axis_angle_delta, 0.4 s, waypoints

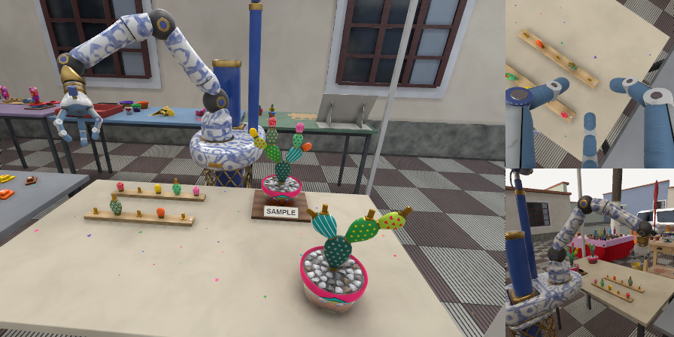R 471 -317 255, 47 32 -83, 23 -94 -24, 60, tips 0 -38 146, 32 19 146, -33 19 147. Base. Camera 1143 316 506, -90 -12 -41, -14 99 2

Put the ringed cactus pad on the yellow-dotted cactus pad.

position: 2.0 3.3 -4.6; rotation: 0.06 -0.24 0.97 26.3; gripper: 6.1; thumb: 0.0 0.0 0.0; index: 0.0 0.0 0.0; middle: 0.0 0.0 0.0
